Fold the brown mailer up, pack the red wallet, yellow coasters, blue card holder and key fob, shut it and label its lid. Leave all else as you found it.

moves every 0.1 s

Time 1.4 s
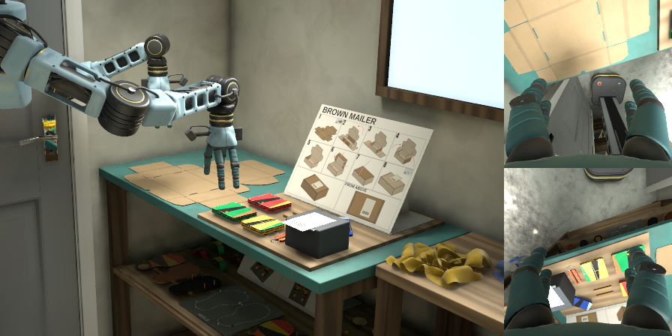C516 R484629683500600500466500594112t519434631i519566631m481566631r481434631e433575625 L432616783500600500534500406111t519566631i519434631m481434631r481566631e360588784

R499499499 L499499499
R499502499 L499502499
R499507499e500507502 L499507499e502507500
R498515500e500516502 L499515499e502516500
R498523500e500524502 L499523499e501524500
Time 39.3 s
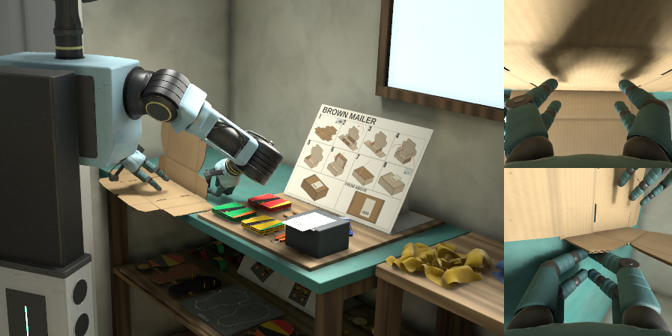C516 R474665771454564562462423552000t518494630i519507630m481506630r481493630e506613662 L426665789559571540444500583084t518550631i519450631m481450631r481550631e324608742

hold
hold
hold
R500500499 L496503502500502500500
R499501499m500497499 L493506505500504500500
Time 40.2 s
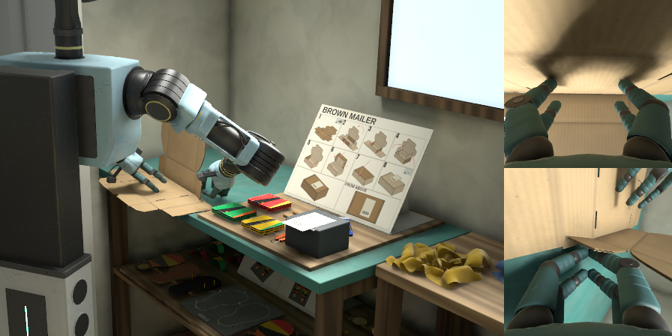C516 R470665767458565564464424554000t518494630i519507630m481506630r481493630e508613659 L424667791561570538447500584085t518550631i519449631m481450631r481550631e323607742

R454500486500503501500 Lt501500501
R450499498500501500500
R451499512r500504499 Li500501501
R457499524
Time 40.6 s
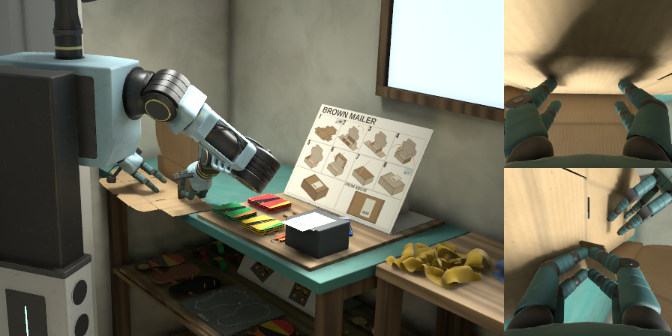C516 R456665764460564565466424555000t518494630i519507630m481506630r481493630e504617659 L424667791560570538446500584085t518550631i519449631m481450631r481550631e323607742

R471500534 Li500502501
R485499539 Lt502500500
R497500534 L498509499i500503501
R503499526
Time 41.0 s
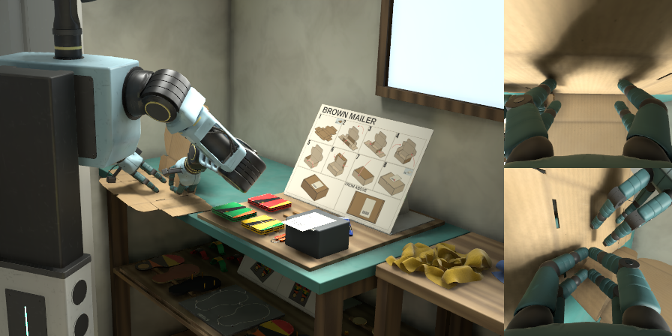C516 R446665777459565565466424555000t518494630i519507630m481506630r481493631e496620671 L424667791560570538446500584084t518549631i519448631m481450631r481550631e323607742

R504500514 Lt502501500i500504501
R503500507
Rr500503498
hold
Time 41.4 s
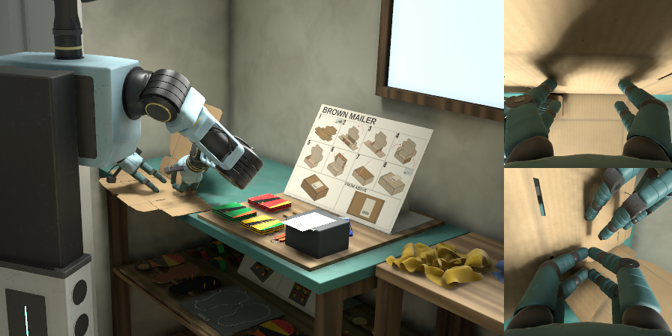C516 R447665780460565565466424555000t518494630i519507630m481506630r481493630e495619674 L424667791561570538447500585084t518550631i519449631m481450631r481550631e323607742

Li500504501
Lt503500501
hold
hold
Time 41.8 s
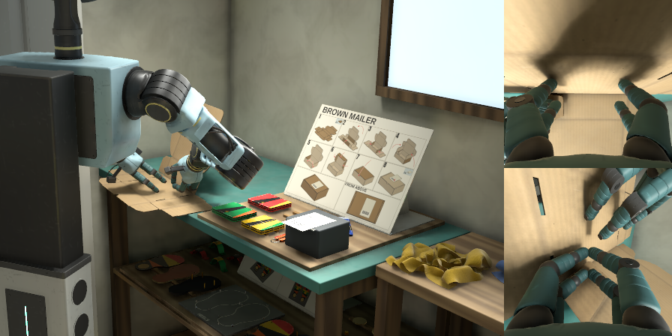C516 R448665780460565565466424555000t518494630i519507630m481506630r481493630e495619674 L424667791561570538447500585084t518550632i519449631m481450631r481550631e323607742

Lt503500500i500504500
hold
Li500505500
R499500500
R498499498 L497509500t502500500
R496499493m500497499r500503499 Li500505501
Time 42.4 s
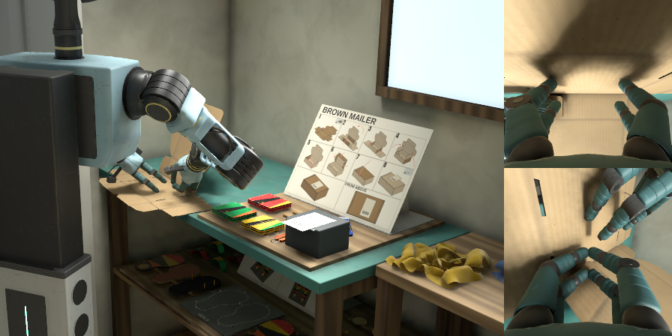C516 R447665780460564565466424554000t518494630i519507630m481506630r481493630e495619673 L424667791560570538447500585085t519550631i519449631m481450631r481550631e323607742

R492499483501500501500t500499500i500499500m500499500r500501500
R488499471502500501500t500493501i500506501m500506501r500494501 L497507500t501499500i500506501m500502500r500498500
R487498464504500502500t500490501i500509501m500510501r500491501 L498499501498500501500i500504501m500501500r500499500
R489497460505500503500i500509501m500510501r500491501 L500491503498500503500t500496500i500506501m500503500r500497500
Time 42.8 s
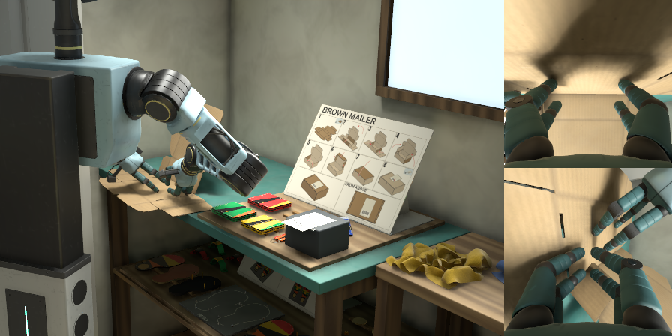C516 R444664770459562567467421552011t518486631i519513631m481512631r481487631e497621666 L424667791560571537447500585082t519549631i519451631m481451631r481549631e323607742

R491497459506500504500t500493500i500507500m500508500r500493500 L503488506496500506500t500490501i500516501m500514501r500486501
R491498457507500505500t500494500i500507500m500507500r500493500 L507489508495500508500t500480500i500529498m500530498r500470498
R492498456508500505500i500505500 L509494509494500509500t500471496i500543490m500544490r500456490
R491500457508501505500t500495500i500506500m500506500r500494500 L510498510494500510500t500498499i500501499m500502499r500498499
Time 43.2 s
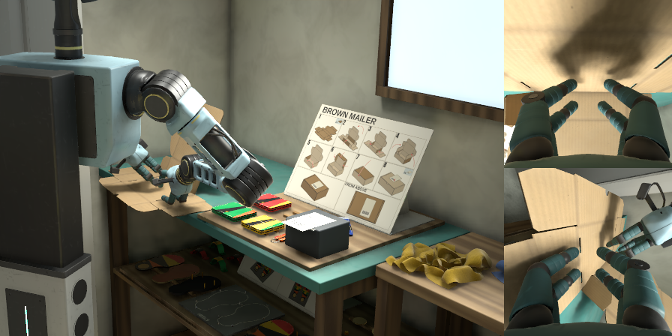C516 R441663755456554572471416546025t518480631i519520631m481520631r481480631e500622651 L426664795553578533447500585025t519525630i519484628m481483628r481517628e328603746

R490502458509503506500m500504500 L510499511494500511500t500511500i500482501m500482501r500518501
R488503458510505506500t500495500i500505500m500505500r500495500 L509500511494500511500t500505501i500485503m500485503r500515503
R487504458511506506500t500497500i500503500r500497500 L509500511494500510500t500504500i500489501m500489501r500511501
R487505458512506506500t500495500i500505500m500505500r500495500 L509500511494500510500t500499500i500498500m500498500r500502500
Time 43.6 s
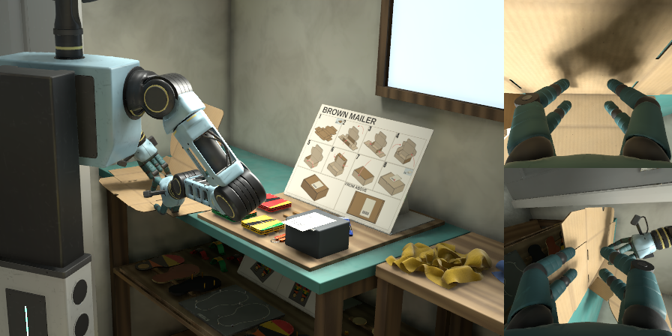C516 R437664741457542580480409537035t518475631i519525631m481525631r481475631e496625633 L430665799542587526447500585053t519535631i519466631m481466631r481534631e339601749

R486506460512506506500t500497500 L509500511494500510500
R485508462512506506500t500495500i500505500m500505500r500494500 L509501511494500511500i500501500m500501500r500499500
R481511470512507506500m500504500 L508506510494500510500t500495499i500508499m500508499r500492499
R475514481512507506500t500495500i500505500m500505500r500494500 L507511508495500508500t500499500i500501500m500501500r500499500
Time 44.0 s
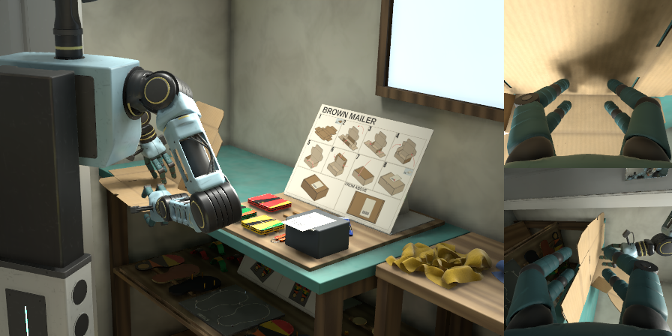C516 R432667729461527588489404524044t518470631i519530631m481530631r481470631e483626615 L433666803531593519447501585048t519533630i519468631m481468631r481532631e352598749

R468513502510506504500m500504500r500496500 L504515505497499505500t500494500i500509499m500509499r500491499
R463509523508504503500t500496500i500504500m500504500r500496500 L501516502t500500501i500498501m500498501r500502501
R461503541i500503500m500503500 L499513500
R463498550t500498500i500503500m500503500r500498500 L499513500t500501501
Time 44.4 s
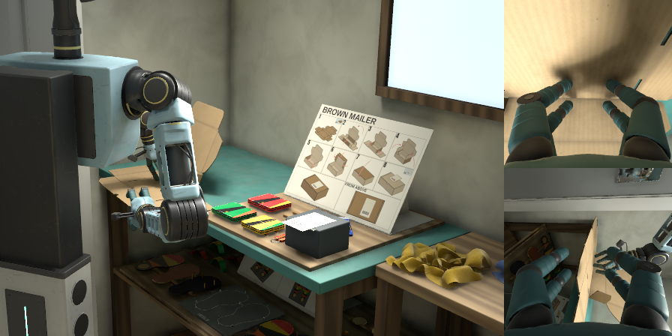C516 R419669737465517592493401515053t518465631i519534631m481534631r481466631e466633618 L433668803528594518447500585045t519532631i519471630m481468631r481532631e361598748

R469491550498500500500 Lt500501501i500495501m500498500r500502500
R476483543495500499500r500499500 Lt500502501i500494501
R488472532490500496500 Li500493501
R500464523485500494500 Li500493501
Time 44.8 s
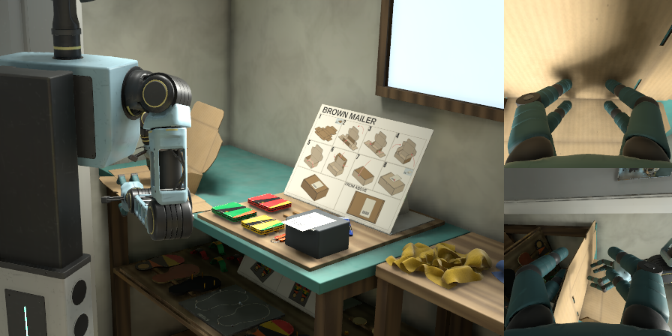C516 R412663751465524591491403522055t518465631i519536631m481536631r481460631e457638630 L433668804527595518446500584045t519532630i519470630m481467631r481533631e361598748

R511463520481500493500 Li500492502
R518468522479500492500r500508500 L499513499500501499500
R523477525479500491500r500512500 Lt500503502i500491502
R525485526478500491500r500514500 Li500490502
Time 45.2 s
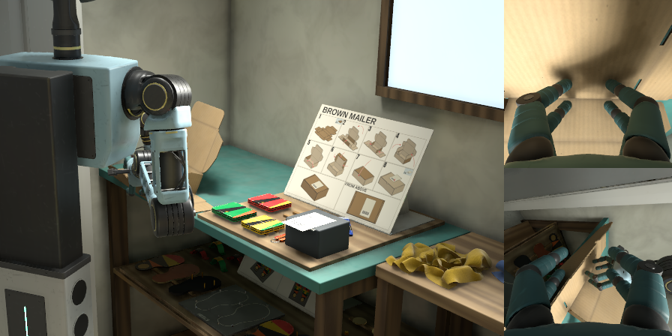C516 R417654757469549582483413546055t518465631i519536631m481536631r481457631e458640640 L433668804527594518446500584045t518532631i519470630m481467631r481533631e361598748

R527494527478499491500r500515500 Lt500504502i500489502
R527501527478499491500r500515499 Lt500504501
R526507524482499492500r500514499 Li500489502
R523511520486500493500 Lt500505501i500488502
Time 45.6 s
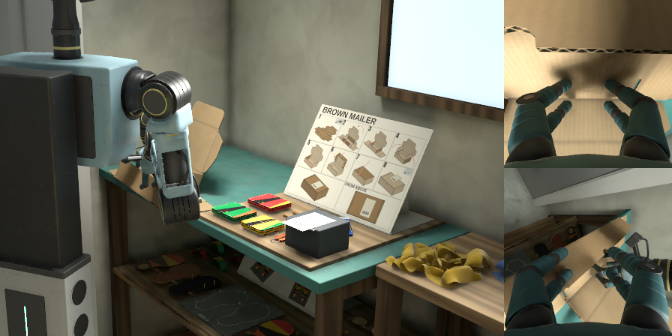C516 R425654765474569567475428565055t518465631i519536631m481536631r481470630e460639657 L433668804527595518447499585045t518532631i519470631m481467631r481533631e361598748

R519513515490500495500 Lt501505501
R514512511493500497500r500501500 Li500487502
R509508508r500498501 Lt501506501
Rr500494501 Li500486501
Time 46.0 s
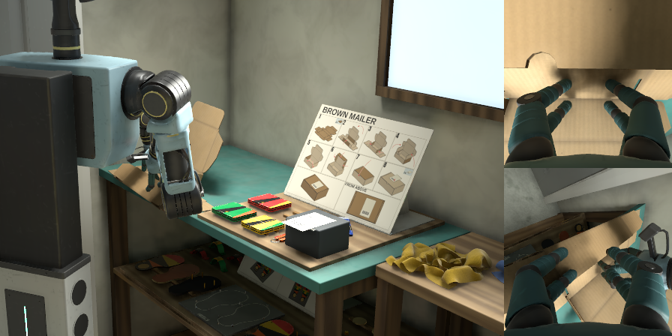C516 R428657767476575561474434570055t518465631i519536631m481536631r481475629e461637663 L433668803528594518447500585046t518532631i519470631m481467631r481533631e361598748

R506505505r500492502 Li500485501
Rr500490502
Rr500488502 Lt501506501i500484501
Rr500486502
Rr500484502 Li500483501
Rr500482502 Lt501507501
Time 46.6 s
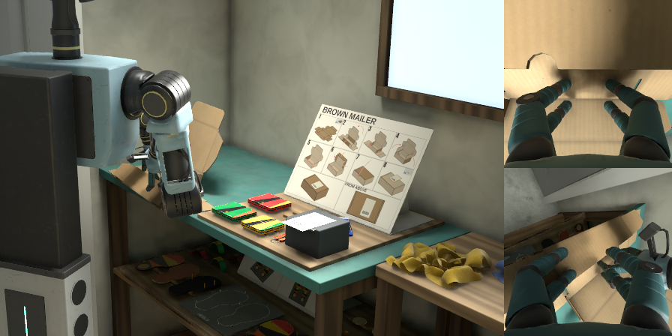C516 R428657768476575561473434570055t518465631i519536631m481536631r481474629e461637664 L433668803528594518447500585047t518532631i519469631m481467631r481533631e361598748

Rr500480502 Lt501507500i500483501
Rr500478502 Li500483501
Rr500477502
Rr500475502 Lt501507501i500483501
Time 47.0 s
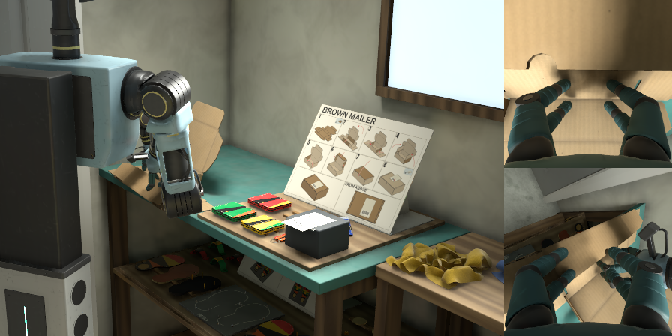C516 R428657768476575562473434570055t518465631i519536631m481536631r481473630e461637664 L433668803528594517447500585048t518533631i519468631m481467631r481533631e361598748

Rr500474501
Rr500473500 Li500482501
Rr500472500
Rr500470500
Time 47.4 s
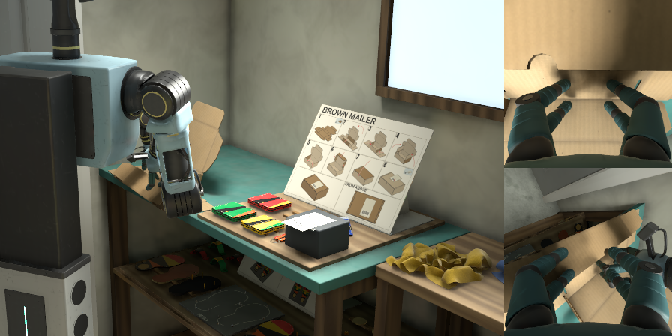C516 R428657768476575562473434570055t518465631i519536631m481536631r481471630e461637664 L433668803528594517447500585049t518533631i519468631m481467631r481533631e361598748

Rr500469499
Rr500468499 Li500482501
Rr500467498
Rr500466498 Li500481501
Rr500465497 L500514500
Rr500464497
Rr500463496
Rr500462496 Li500481500
Rr500461495
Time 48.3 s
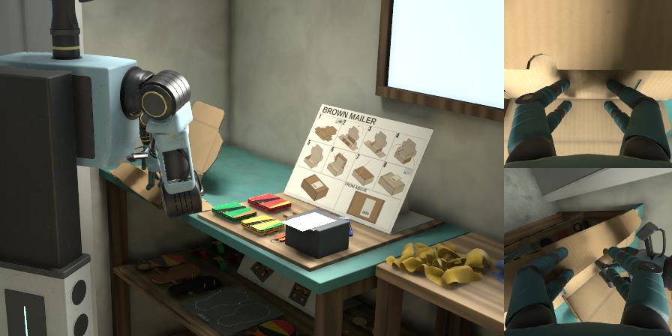C516 R428656768476575562473434570055t518465631i519536631m481536631r481469631e461637664 L433668803528594517447500585049t519533631i519467631m481467631r481533631e361598748

R506508501r500460495
R504507500r500459494
R501504497500500500500 Li500486501
R492500489503500502500r500459494
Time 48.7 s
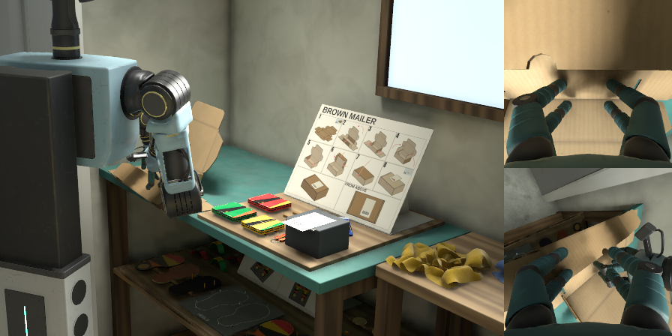C516 R428656768476575562473433569055t518465631i519536631m481536631r481463631e461637664 L433668803528594517447500585053t519533631i519463631m481467631r481533631e361598748

R485496480506500503500r500464493 Li500487501
R483500472508500504500r500477494 Li500488501
R487505465509499504500r500491497 Li500489501
R496509462507496503500r500504501
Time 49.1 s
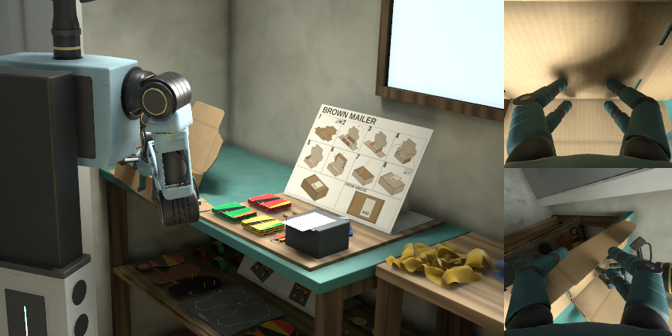C516 R422655759474568568475427563055t518465631i519536631m481536631r481431626e460640652 L433668803528595517448500585053t519533631i519464631m481467631r481533631e361598748

R504510462505491502500r500521505 Lt501506502i500490501
R513509468503487501500r500528505 Li500491501
R521507478501485501500r500526503
R531504495500488501500 Li500491501
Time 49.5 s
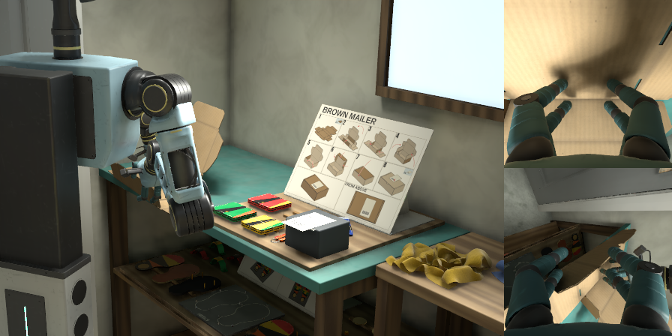C516 R425657747464564568469423556055t518465631i519536631m481536631r481456631e470638640 L433668803527595517447499585053t519534632i519464631m481467631r481533631e361598748

R538502513e532491509 Lt501505501i500492501
R537502530499497500500r500505500e520494522
R529501540 Lt501505500i500493501
R513501546
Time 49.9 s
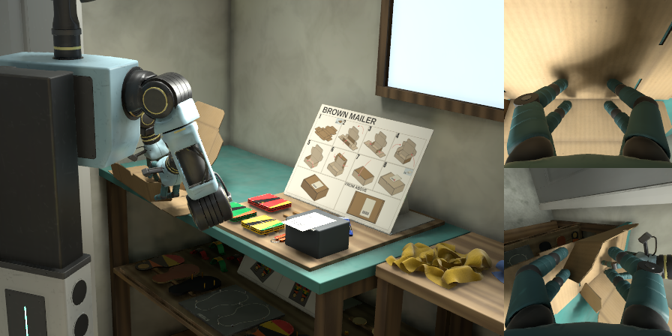C516 R437658754459564565466423554055t518465631i519536631m481536631r481464631e479636646 L433668803527595517447499585053t519534632i519465631m481467631r481533631e361598748

R497501547r500502500 Lt501504500i500494501
R482501543
R473500536
R472500525 Lt501503501i500495502
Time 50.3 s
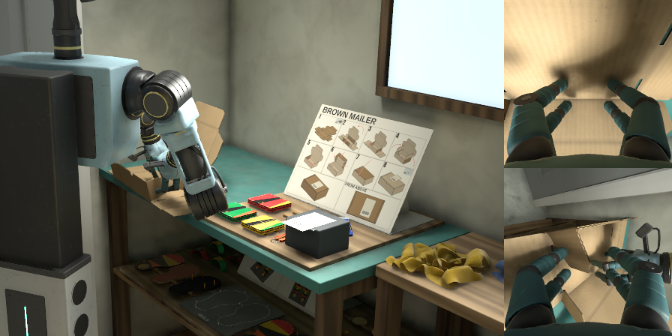C516 R433658768459564565466424555056t518464631i519536631m481536631r481465631e475635661 L433668803527595517448500585053t519534631i519465631m481467631r481533631e361598748

R478500516r500499500
R487501508 Li500496501
R495501504
Li500497501
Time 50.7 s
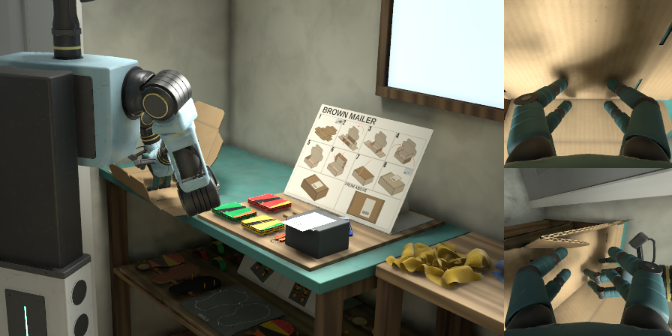C516 R427658772460565565465424554056t518464631i519536631m481536631r481465631e471635665 L433668803527595517448500585053t519534631i519464631m481467631r481533631e361598748

Lt500503501i500498501
Lt500502501
Rt501501500 Li500499501
hold
Li500500501
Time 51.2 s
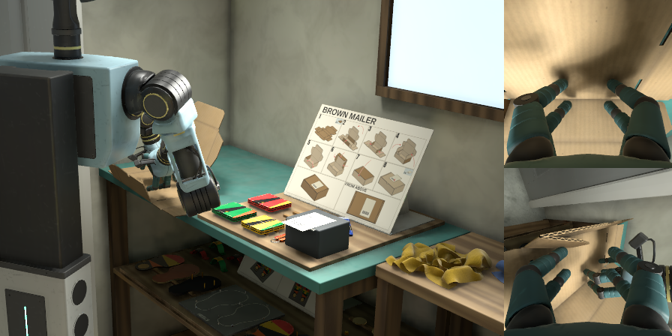C516 R427658772460564565465423554055t519464631i519536631m481536631r481465631e471635665 L433668803527595517447500585053t518534631i519464631m481467631r481533631e361598748

Lt501501501
Rt500501499 Li500501501
hold
R500502503
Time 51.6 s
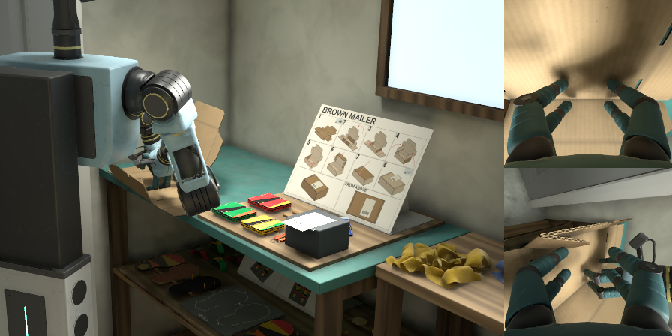C516 R427658772460564565466423554055t519465630i519536631m481536631r481465631e471635665 L433668803527595517447500585053t519534631i519465631m481467631r481533631e361598748

R501503504 Li500502501
R501503504 Lt501500500
Rt499500501 Li500503501
hold
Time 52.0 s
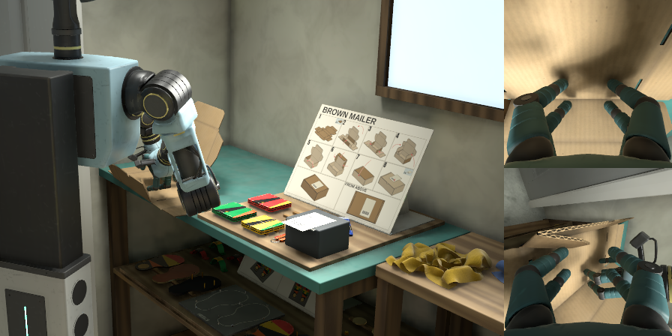C516 R427658773460564565466423554054t519465631i519536631m481536631r481465631e471635665 L433668803527595517448500585053t519534631i519465631m481467631r481533631e361598748

Rt499499501 Li500504501
Rt500499500 Lt500499501
R501502501 Lt500498500i500504500m500503499r500497499
R509502495 Lt500494500i500509499m500509499r500491499
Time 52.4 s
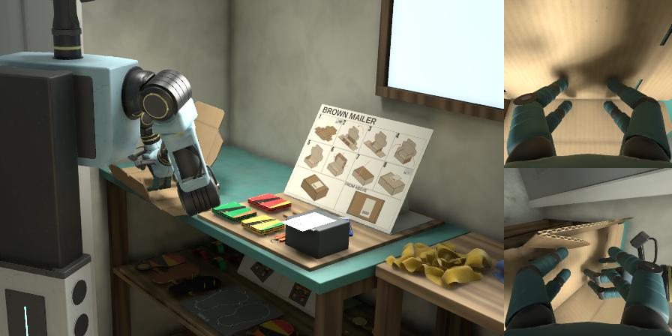C516 R427658773460564565466423554055t518465631i519536631m481536631r481465631e471635665 L433668803527595517447500585053t519534631i519465631m481467631r481533631e361598748

R521501485i500499500m500499500 Lt500492499i500512498m500511498r500489498
R530501470 Lt500493500i500511499m500507499r500493499
R533501457501501501500t501502500i500498500m500498500r500502500 Lt500495500i500510500m500501500r500499500
R526503446504502502500t500504500i500494500m500495500r500506500 Lt500496500i500509500m500496501r500504501
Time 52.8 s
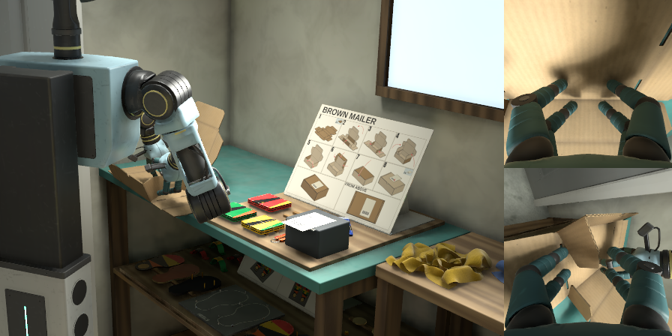C516 R437658761460564566467423554053t519465631i519535631m481535631r481465631e477635655 L433668803527595517447500585053t518533630i519464630m481476630r481524630e361598748

R516504440506504503500t500509499i500487498m500487498r500513498e512496425 Lt500497500i500507500m500495501r500505501
R507505436508505504500t500502500i500497500m500497500r500503500e503491418 Lm500495501r500505501
R501506435509506504500t500507499i500491498m500491498r500509498e498483416 Lt500497501i500505501
R503510436511507504500t500500501i500502501m500502501r500498501 Lt500497501m500497500r500503500
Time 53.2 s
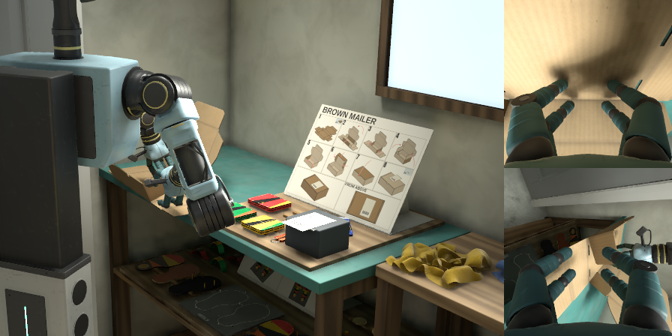C516 R440660738462555574473416548038t519472630i519526630m481526630r481474630e480633628 L433668803527595517447500585053t518534630i519465630m481471631r481529631e361598748

R509516438511508505500t500502501i500500501m500500501r500500501 Lt500498501
R517524443511508505500 Li500504501m500498500r500502500
R523531449511508505500t500503500i500498500m500498500r500502500 Lm500499500r500501500
R525541464511508505500t500504499i500494499m500494499r500506499 Lt500496501i500506501m500502500r500498500
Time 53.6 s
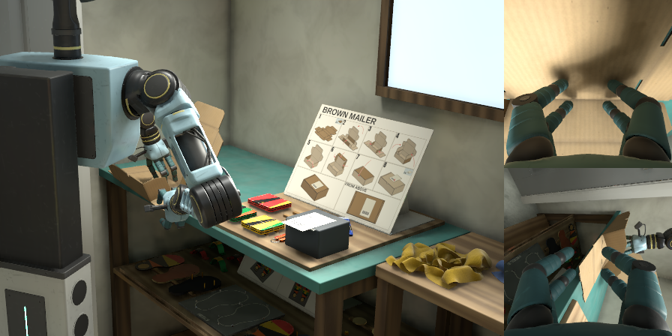C516 R446668718466542584483409538037t519474631i519526631m481527631r481474631e484619605 L433668803527595517447500585053t518535630i519465630m481469631r481531631e361598748

R523549480511508505500i500497500m500498500r500502500 Lt500495500i500508500m500504499r500496499
R514546501510507504500t500504499i500495499m500496499r500504499
R503536518507506503500t500500501i500501500m500500501r500499500 Li500507500m500502500r500498500
R492517527i500501500 Lt500496500i500506500m500499500r500501500
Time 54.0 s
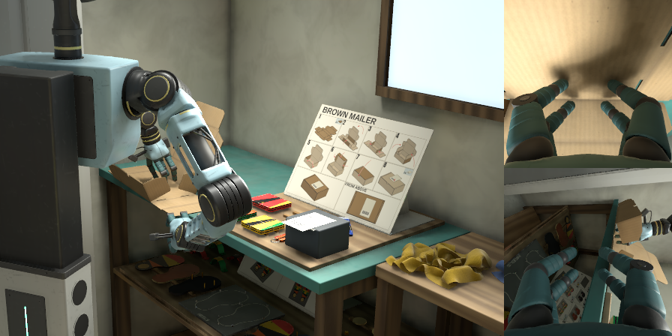C516 R450682719472530591491404528030t519477631i519523631m481523631r481477630e489620610 L433668803527595517447500585053t518535630i519465630m481472630r481528630e361598748

R487499528500501501500r500499501 Li500505501m500498501r500502501
R488479523498497500500 Li500505501m500497501r500503501
R492463517496493499500t500500499 Lt500497501i500504501
R495456515494487498500 Lm500498500r500502500
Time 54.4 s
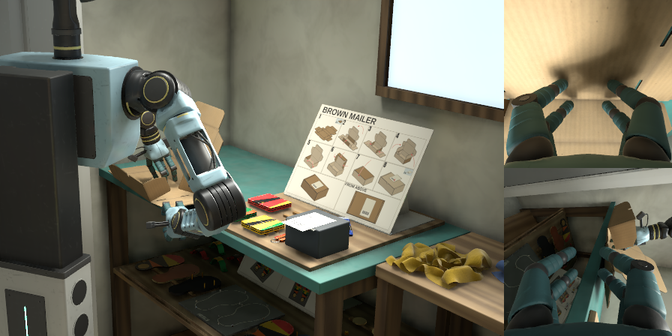C516 R446674726468532589489405530032t519476631i519524631m481523631r481476631e486623613 L433668803527595517447500585053t518534630i519465630m481470631r481530631e361598748

R495456516493483497500m500501500
R495459521493480496500
R495462526493480496500 Li500505500m500501499r500499499
R498466533492484495500e541480551 Lt501495500i500507500m500503499r500497499
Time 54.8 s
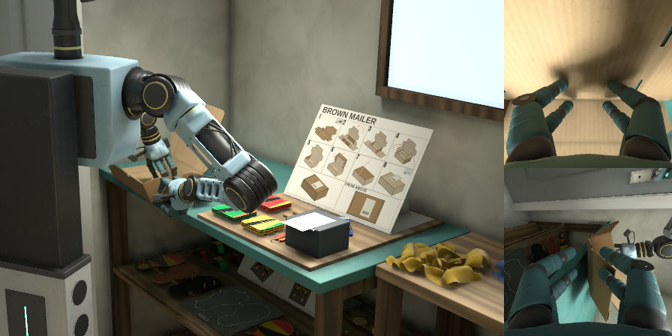C516 R444659733451540577478408533032t519476631i519524631m481523631r481476631e502616624 L433668803527595517447500585053t518535631i519465630m481470631r481530631e361598748

R502469540492490495500 Li500508500m500504500r500496500
R503473547492496495500m500502499
R502477551493501495500m500503500 Li500507500m500501500r500499500
R500483552493504496500 Lt500496500i500506500m500499500r500501500
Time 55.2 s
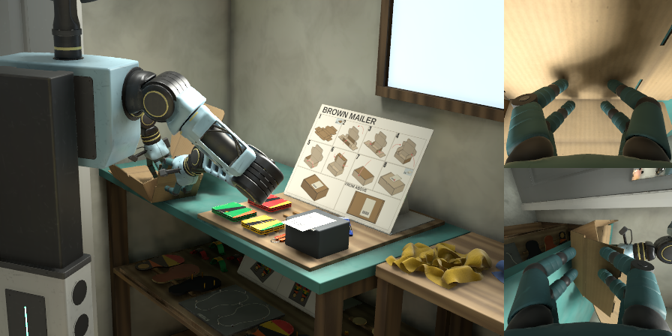C516 R445650748450550571471413541032t519476631i519524631m481523630r481476631e506617639 L433668803527595517447499585053t518534631i519465630m481472631r481528631e361598748

R497489552494506496500 Lt500497500i500505500m500497500r500503500
R492496546495506497500
R488501538 Li500504501
R488503526498502499500 Lm500498500r500502500
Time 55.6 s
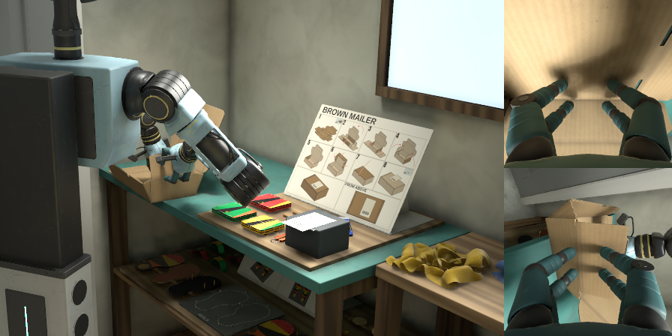C516 R442649763455555570470417547032t519476631i519524631m481524631r481476631e499623654 L433668803527595517447500585053t518534630i519465630m481470631r481530631e361598748

R492503515 Li500505501m500499500r500501500
Rm500502501 Lt500496501i500506501m500501500r500499500
R499502503 Li500508501m500503500r500497500
R503501496499500499500
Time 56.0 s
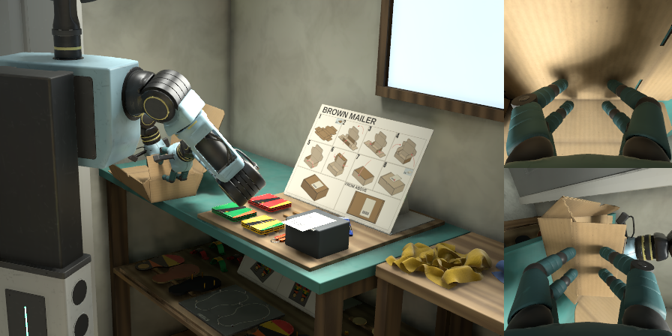C516 R441649765456556570470417547032t519476631i519524631m481524631r481476631e496625658 L433668803527595517447500585053t518534630i519465630m481471631r481529631e361598748

R508500488
R518499474497500498500 L499513501i500506500m500499500r500501500
R527500460496500497500 Lt500497500i500505500
R532503451494500496500 Lm500498500r500502500
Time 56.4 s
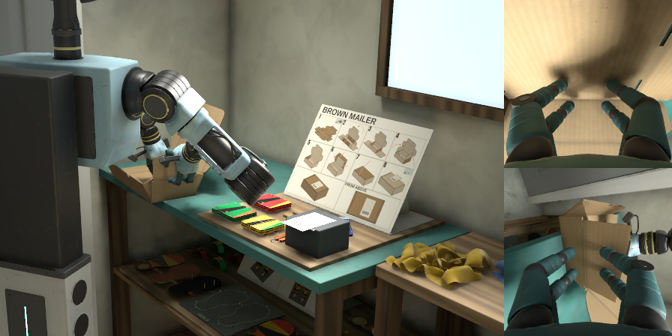C516 R448649755458559569468419550032t519476631i519524631m481526632r481476631e502621650 L433668803527595517447500585053t518534630i519464630m481471631r481529631e361598748

R534506447492499495500m500499500 Lm500498500r500502500
R532503450489499494500 Lt500498501i500504501
R529496455486499492500 L499510501
R518479473483500491500 L499497501t500497501i500506501m500501500r500499500
